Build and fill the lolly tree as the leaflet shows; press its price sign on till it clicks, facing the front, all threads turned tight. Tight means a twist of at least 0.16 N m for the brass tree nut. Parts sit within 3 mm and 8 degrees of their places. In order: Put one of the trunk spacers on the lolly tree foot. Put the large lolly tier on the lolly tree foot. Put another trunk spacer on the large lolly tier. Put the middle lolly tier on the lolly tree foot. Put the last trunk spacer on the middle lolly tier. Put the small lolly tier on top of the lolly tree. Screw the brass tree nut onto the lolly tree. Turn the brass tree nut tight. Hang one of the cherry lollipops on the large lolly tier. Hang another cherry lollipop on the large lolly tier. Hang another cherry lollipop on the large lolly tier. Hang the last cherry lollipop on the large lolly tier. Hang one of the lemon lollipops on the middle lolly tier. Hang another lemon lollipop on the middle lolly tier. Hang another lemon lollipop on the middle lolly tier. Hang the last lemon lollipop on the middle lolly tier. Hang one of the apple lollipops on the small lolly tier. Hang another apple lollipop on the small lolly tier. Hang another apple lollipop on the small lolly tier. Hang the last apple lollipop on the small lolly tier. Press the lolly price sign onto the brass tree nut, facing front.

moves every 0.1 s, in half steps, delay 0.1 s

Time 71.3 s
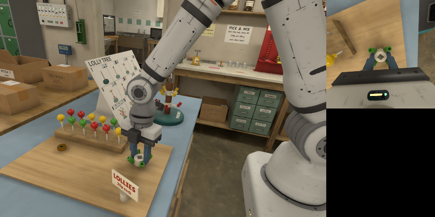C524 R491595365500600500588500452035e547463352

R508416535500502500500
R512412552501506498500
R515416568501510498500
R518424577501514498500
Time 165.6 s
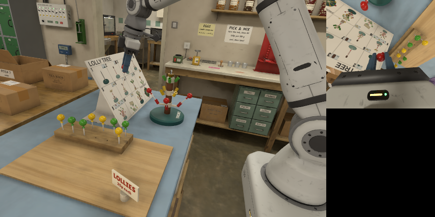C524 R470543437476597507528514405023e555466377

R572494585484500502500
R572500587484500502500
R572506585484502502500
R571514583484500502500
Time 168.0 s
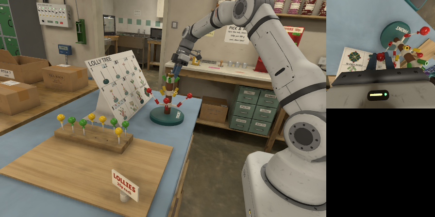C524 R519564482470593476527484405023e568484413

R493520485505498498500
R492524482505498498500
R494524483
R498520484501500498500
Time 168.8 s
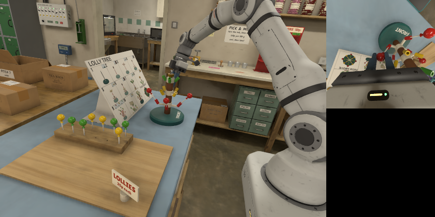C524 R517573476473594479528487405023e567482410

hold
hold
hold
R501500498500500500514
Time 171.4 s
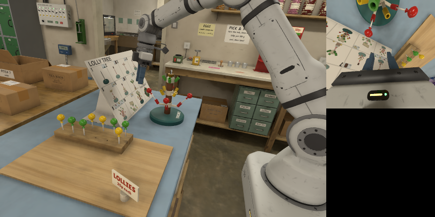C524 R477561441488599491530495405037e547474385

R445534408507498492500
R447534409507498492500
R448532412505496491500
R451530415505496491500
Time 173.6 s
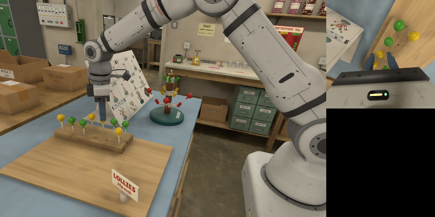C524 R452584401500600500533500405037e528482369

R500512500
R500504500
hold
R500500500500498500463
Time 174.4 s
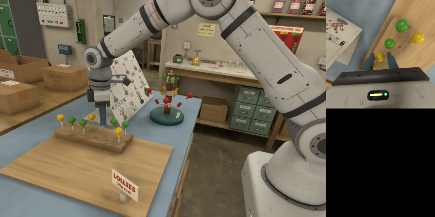C524 R452586401500600500533500406037e527483370

hold
hold
hold
hold
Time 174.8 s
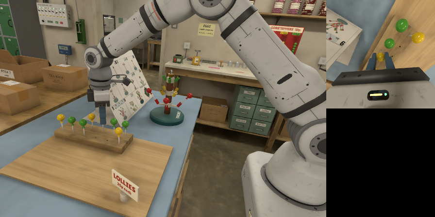C524 R452586401500600500533500406023e527483370

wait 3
R500492500
R500482500
R499464502
R503450503
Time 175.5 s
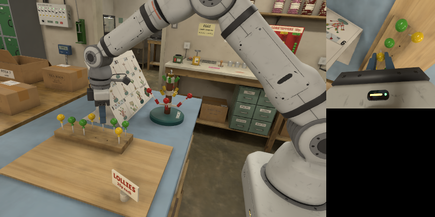C524 R452585401500600500533500406023e528482370

R509436510501500496500
R517432517505500493500
R530432528509500486500
R543436538513500482500
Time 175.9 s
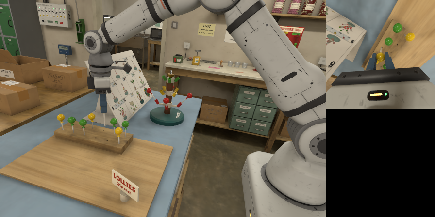C524 R454572403503600502533501406023e532478369

R555444547517498479500
R559448553517498479500
R560454555517500479500
R561458558517500479500
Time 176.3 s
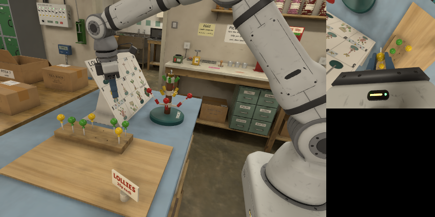C524 R465560413516598513534506406023e536474369

R563462558517500477500
R564466561516500476500
R564470563516500476500
R562476562517498477500
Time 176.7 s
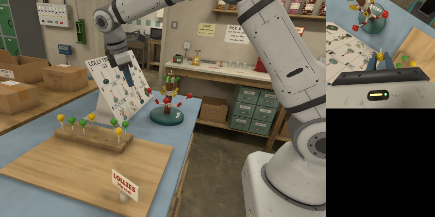C524 R478553425531592523536511407023e539473371

R556482556517498479500
R552490550513500482500
R540500541509500486500
R531508531508500490500
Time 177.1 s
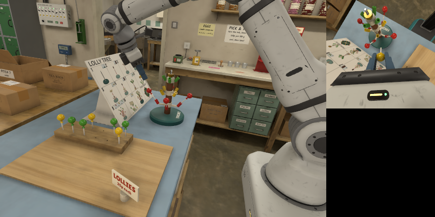C524 R489550435543585532538515409023e540473373

R521510519
R512508509
R505504504
hold
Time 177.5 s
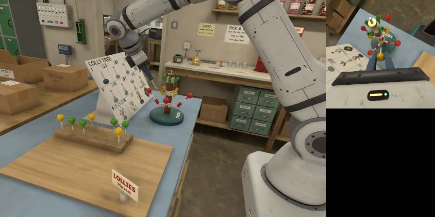C524 R492552439546582534538516409023e541473374

hold
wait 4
R507500503
R513502505501500498500
R521506508
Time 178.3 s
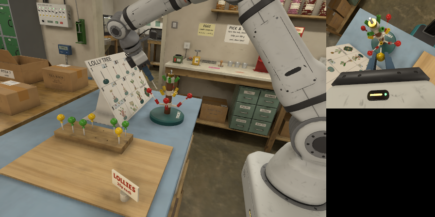C524 R493552439546582534538516409023e541473374

R522510509
R520512510
R514516508
R512520507
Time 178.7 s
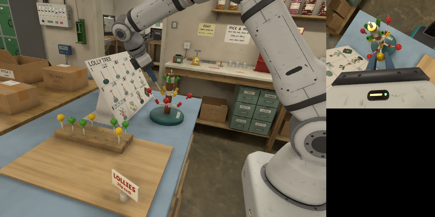C524 R497554441546582534539516409023e543472375

R512522509
R512518509
R509514505
hold
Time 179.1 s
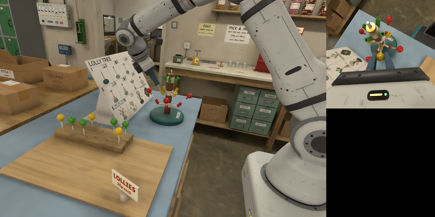C524 R499558442546582534539516409023e543472376

R502502501
hold
hold
R500500500500500500514
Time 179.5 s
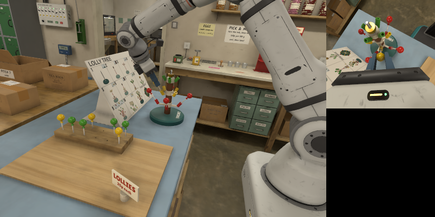C524 R500559443546582534539516409023e543472376

hold
hold
hold
hold
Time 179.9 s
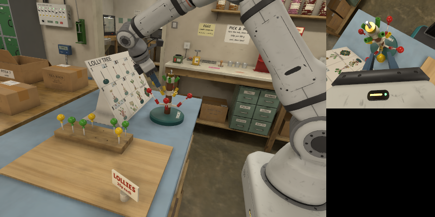C524 R500559443546582534539516409037e543472376

hold
R497492497
R491482490498500499500
R476466478494498500500
R465458463488496504500
R453460444478494507500
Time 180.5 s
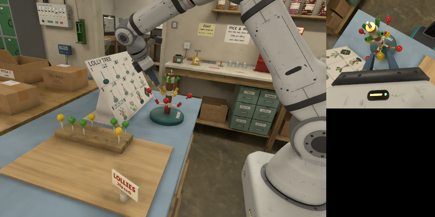C524 R496554440546583532539514409037e543472375

R447472426471494508500
R444490412466494511500
R442508405465492512500
R447522403465492512500
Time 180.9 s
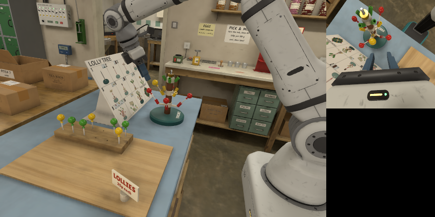C524 R486550425539590517543499410037e541472371

R451534404465490512500
R455546406465490514500
R458552407466492515500
R464556414466492515500
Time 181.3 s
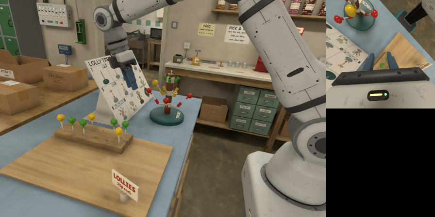C524 R477556408532595500549484414037e538473369

R470560420468492516500
R479560432471492515500
R485558443476494512500
R491550456479496511500
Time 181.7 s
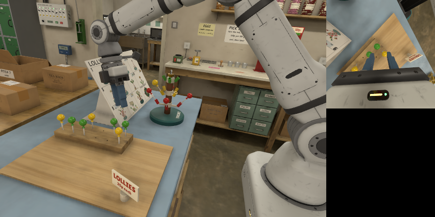C524 R470568391522596480557471423037e535475368

R495542468484496509500
R499528480489498506500
R500518489494498504500
hold
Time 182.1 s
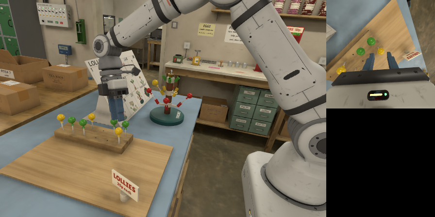C524 R469576385517594471560467427037e534477369

hold
hold
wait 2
R504510495
R505522491
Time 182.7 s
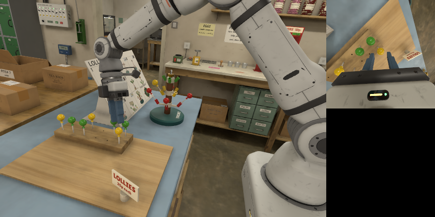C524 R469577385517594470560466428037e534477369

R507536488
R508540486
R509534488
R505524491
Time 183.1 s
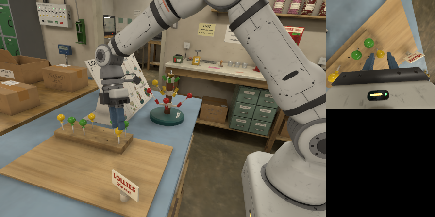C524 R471584382517594470560466428037e532478369

hold
R501504498
hold
R502500501500500500463
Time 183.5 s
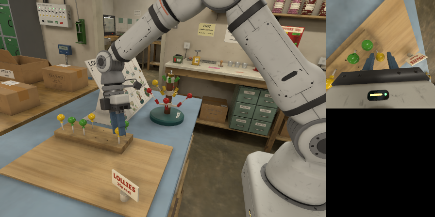C524 R471586382517594470560466428037e532478369

R500500500
hold
hold
hold
